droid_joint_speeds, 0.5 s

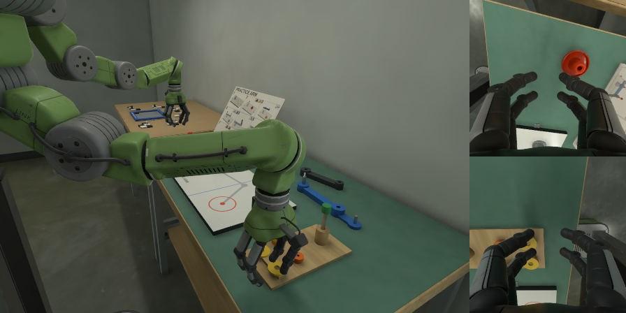R joints 31 -22 67 53 139 121 -72, 408 -400 60, 1 1 -100, -100 0 -1, 41, tips 18 -28 147, 18 28 147, -18 28 147, -18 -28 147. L joints 36 27 35 36 138 121 -67, 522 515 118, 1 1 -100, 98 17 1, 34, tips 18 25 147, 18 -25 147, -18 -25 147, -18 25 147. Torso joints 819. Base. Camera 149 -724 461, 45 81 -38, 88 -48 2

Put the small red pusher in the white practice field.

[0.05, -0.09, 0.05, 0.07, 0.01, 0.00, -0.06, 0.67, 0.000, 0.000, 0.000, 0.000, 0.000, 0.000, 0.000, 0.000, 0.000, 0.000, 0.000, 0.000, 0.02, -0.18, 0.18, 0.10, -0.06, 0.12, -0.09, 0.73, 0.000, 0.000, 0.000, 0.000, 0.000, 0.000, 0.000, 0.000, 0.000, 0.000, 0.000, 0.000, 0.000, 0.100, 0.044, -0.004]
